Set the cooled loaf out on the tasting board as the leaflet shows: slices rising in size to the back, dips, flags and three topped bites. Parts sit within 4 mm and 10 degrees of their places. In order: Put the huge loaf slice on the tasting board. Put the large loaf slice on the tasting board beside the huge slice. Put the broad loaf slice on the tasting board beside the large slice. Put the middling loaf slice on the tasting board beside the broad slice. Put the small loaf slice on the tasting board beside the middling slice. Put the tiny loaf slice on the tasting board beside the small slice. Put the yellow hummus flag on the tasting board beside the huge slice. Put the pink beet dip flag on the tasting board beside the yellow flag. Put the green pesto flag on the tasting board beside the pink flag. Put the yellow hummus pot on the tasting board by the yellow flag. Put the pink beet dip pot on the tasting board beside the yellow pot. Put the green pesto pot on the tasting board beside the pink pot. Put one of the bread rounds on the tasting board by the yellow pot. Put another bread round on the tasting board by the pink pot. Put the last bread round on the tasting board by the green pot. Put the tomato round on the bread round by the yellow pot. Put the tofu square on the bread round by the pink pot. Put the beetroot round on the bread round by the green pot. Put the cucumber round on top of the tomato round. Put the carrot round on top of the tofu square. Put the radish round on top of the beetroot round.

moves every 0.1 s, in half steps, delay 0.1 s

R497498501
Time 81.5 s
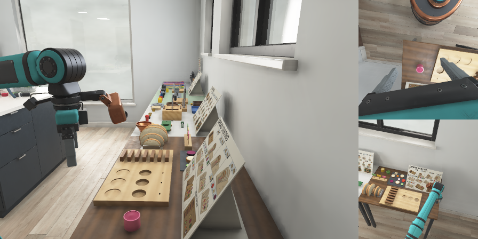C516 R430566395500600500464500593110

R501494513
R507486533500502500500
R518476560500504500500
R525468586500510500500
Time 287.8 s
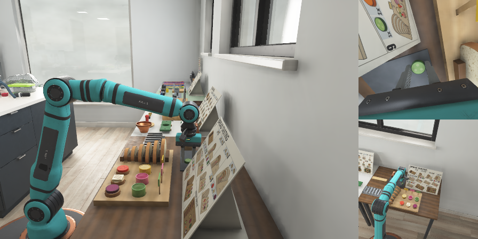C516 R510617498500600500400500509035

R482460496
hold
R494492501
hold
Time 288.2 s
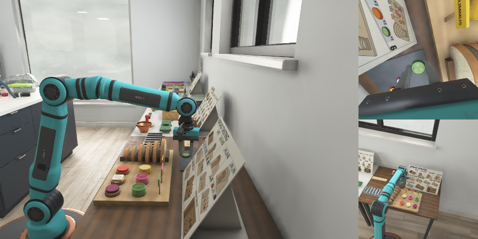C516 R508613498500600500400500509035

hold
hold
R492476499
R480456496
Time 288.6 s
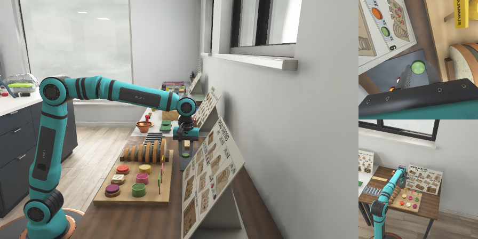C516 R508612498500600500400500509035

R453440486
R422438479
R395446472
R378458467
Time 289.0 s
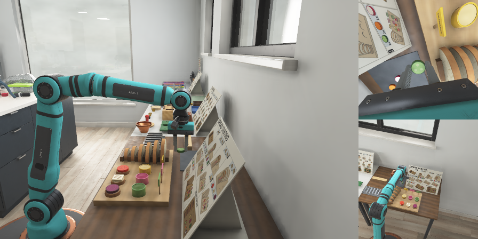C516 R498603495500600500400500509035

R370474462
R368484462
R366492462
R366496462
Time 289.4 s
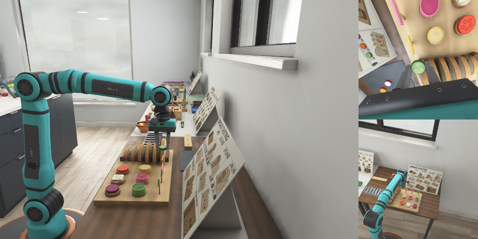C516 R478600489500600500400500509035

R366504462
R366510462
R368524462
R374536463
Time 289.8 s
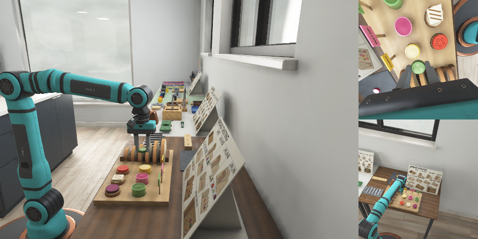C516 R457602483500600500400500509035

R395556470
R420568477
R449568487
R473558492
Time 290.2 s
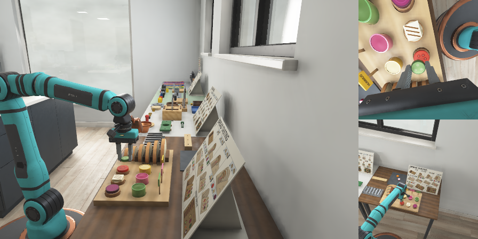C516 R442612478500600500400500509035

R488536497
hold
hold
hold
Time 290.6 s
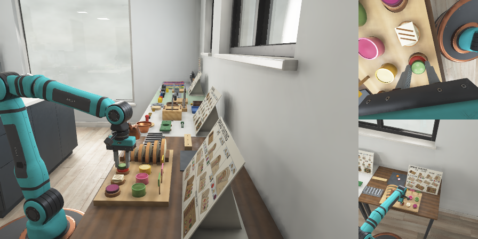C516 R441617478500600500400500509035

hold
R498498500500500500515
R498498500500500500509
hold
hold
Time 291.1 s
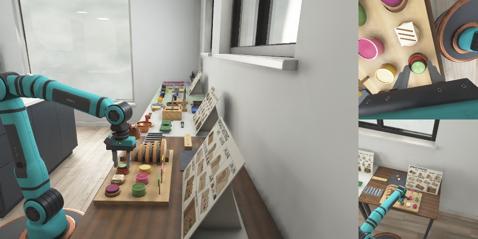C516 R441617478500600500400500509044

R498486500
R498464500
R502442504
R511428507
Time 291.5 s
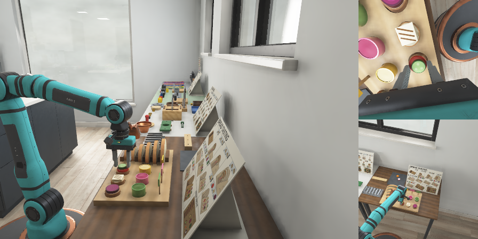C516 R441614478500600500400500509044

R534426517500504500500
R565434530500508500500
R595446543500512500500
R614460550500514500500
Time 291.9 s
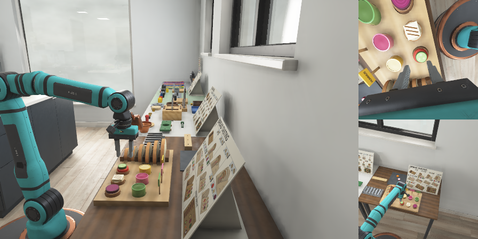C516 R447603481500600500401500512044

R622470555500516500500
R626478558500516498500
R628484559500516498500
R630488558500516498500
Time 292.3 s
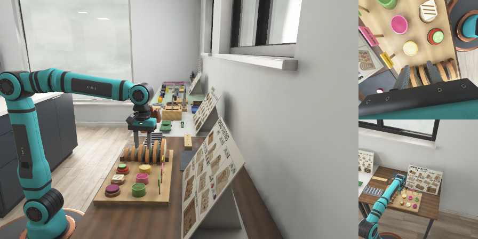C516 R467598489499600499402500520044

R630492560502516498500
R629496559501516498500
R627498559502516499500
R627500559500516500500
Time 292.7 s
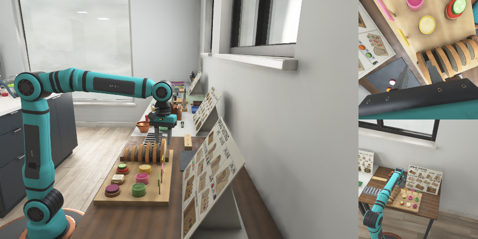C516 R488597499500600500404500529044

R629502558500516500500
R630504559499516498500
R628508560501516497500
R627514560501514497500
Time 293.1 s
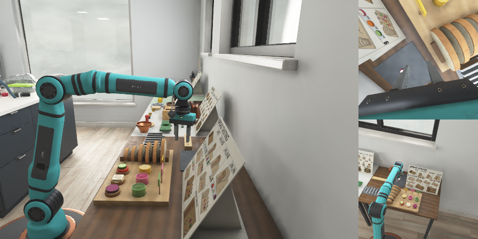C516 R509598508499600499407500538044

R627520560501514497500
R624530558500516500500
R618542555500516500500
R607558550500514500500
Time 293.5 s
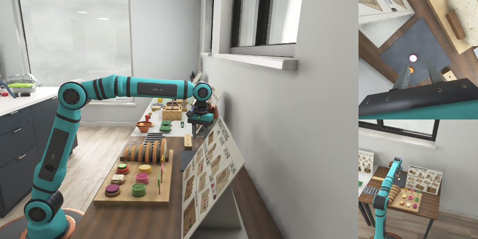C516 R530601517499600500411500546044

R584566540499510498500
R554566527
R528550516
R510528506
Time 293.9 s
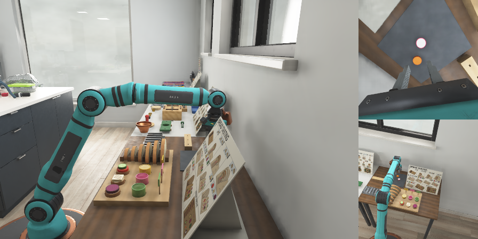C516 R543612523499600499414500550044

hold
R500502500502500499500
hold
hold
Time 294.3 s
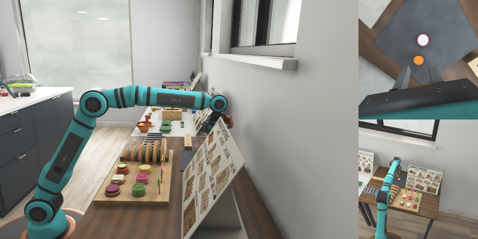C516 R544615524500600500414500550044

R497512502
R497528502
R497546502
R498554504
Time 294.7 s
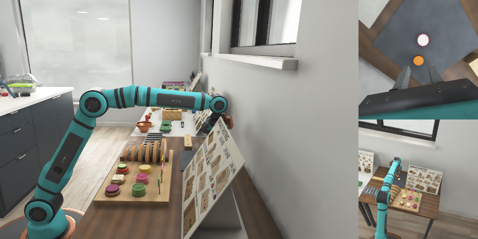C516 R544617524500600500414500551044

R497550502
R497540502
hold
R498510501
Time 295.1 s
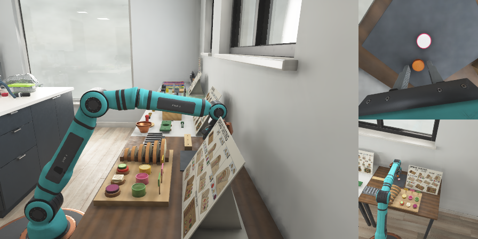C516 R544625524500600500414500551044

hold
hold
hold
hold
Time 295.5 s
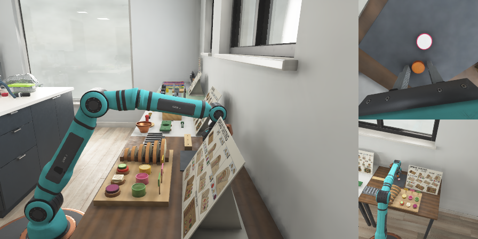C516 R544627524500600500414500550044

R497496499500500500484
hold
hold
hold
R497488502499502498500
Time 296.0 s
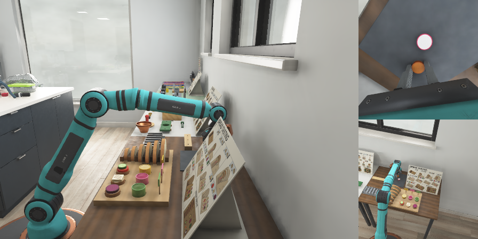C516 R544626524500600500414500550031

R497474502499504498496
R492456498500508500500
R484438493500512500500
R478434487500514500500
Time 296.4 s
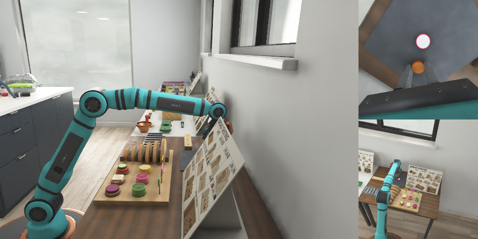C516 R543621523500600500416500554031

R473436487500512500500
R475452488500508500500
R483470493
hold
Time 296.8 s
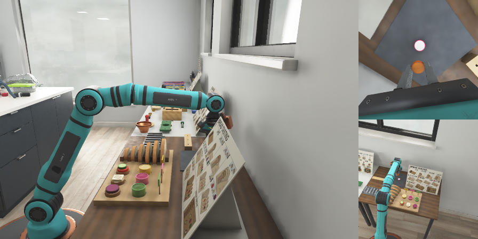C516 R540613521500600500419500558031

hold
hold
R487476495500504500500
R472456485500508500500
R441442466500518500500
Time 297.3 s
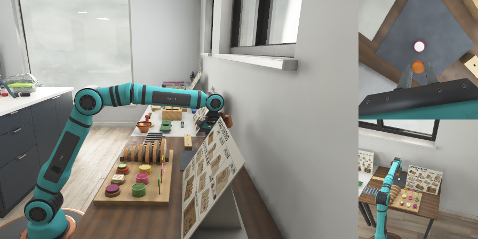C516 R539612521500600500419500559031

R413442447500528500500
R390452434500538500500
R379462425500544500500
R373474424499546501500
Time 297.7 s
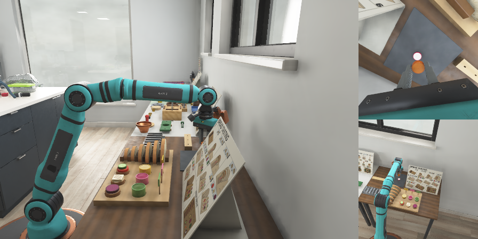C516 R526603512500600501430500571031

R371480421497546500500
R370486422497546500500
R368488420498546499500
R370492421500546500500
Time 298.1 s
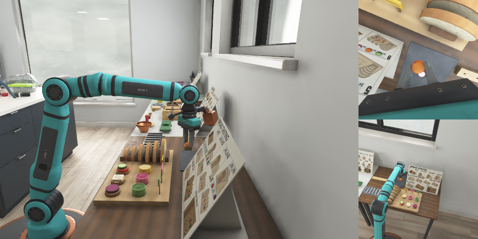C516 R506601500500600500450500587031

R371494419500546500500
R369498421499546502500
R370500421499546502500
R370502420498546501500
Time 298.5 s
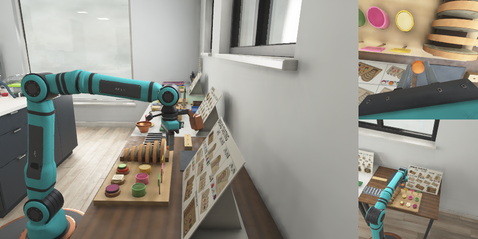C516 R486600487500600500474500597031

R369504420498546500500
R369508421498546500500
R369512422500546500500
R373522423500546500500
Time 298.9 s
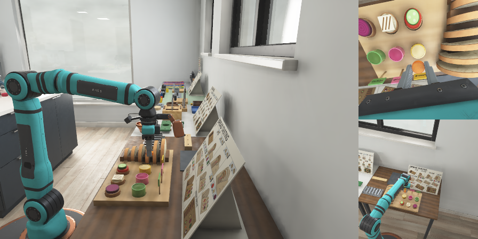C516 R465601474501600500499500600031

R376532423498544502500
R391548434498536502500
R410560445498526502500
R442564465498514500500
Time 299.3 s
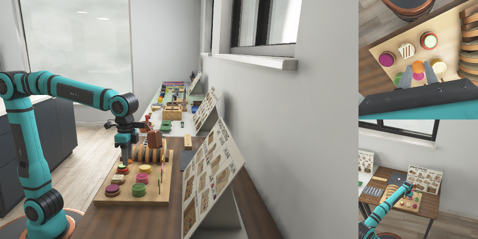C516 R446607462500600501523499597031

R469558481
R488538493
hold
hold
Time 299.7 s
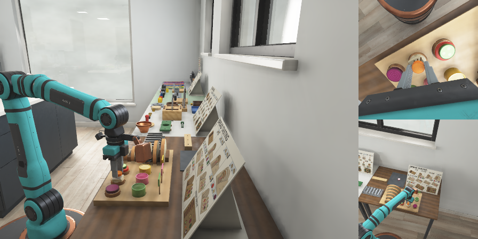C516 R441616459500600500527500596031

R498500501
hold
hold
hold
R498498501500500500514
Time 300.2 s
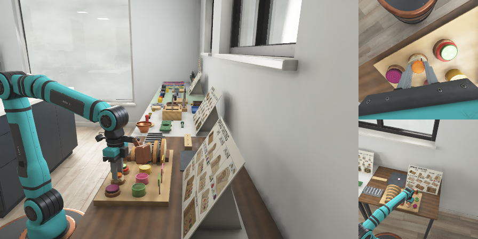C516 R441617459500600500527500596031

R498498501500500500513
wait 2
R498494501
R498474501
R499452504
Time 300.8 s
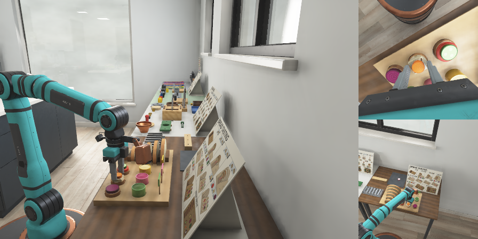C516 R441616459500600500527500596044

R511424516
R524410535500502500500
R545412558500504500500
R562424580
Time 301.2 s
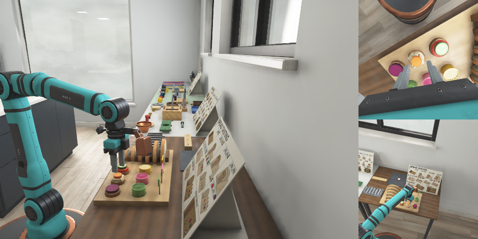C516 R443605462500600500527500596044

R575444595500506500500
R581458606
R585472610502506499500
R585482612502506499500
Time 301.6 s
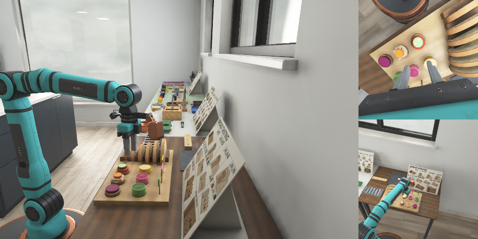C516 R455596476500600499530501595044

R587490611502506499500
R589494612502506499500
R590496611502506499500
R591498611502506499500
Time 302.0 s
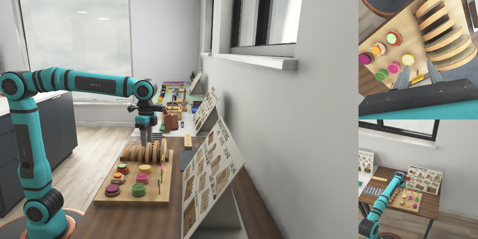C516 R470595494500600499533501594044

R595498607502506499500
R599500603502506499500
R606500595502506499500
R612500586
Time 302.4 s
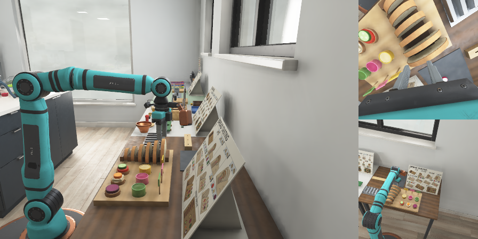C516 R485595511499600499536501593044

R620500571501506497500
R627500553
R630500523500506500500
R631504493500506500500
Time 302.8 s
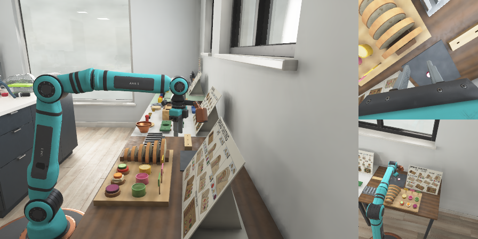C516 R505595522500600500539500592044

R625522471500506500500
R613544460502506499500
R590572462
R566590472499504498500
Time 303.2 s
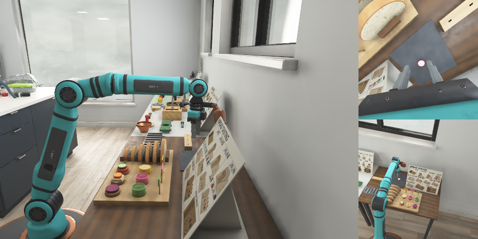C516 R524599518499600500542500591044

R538590483
R516574492499502498500
R505546497
hold
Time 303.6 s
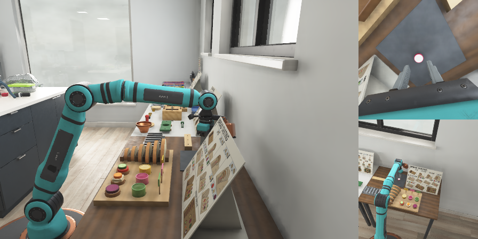C516 R531613515500600500543500590044

hold
hold
hold
R496512502
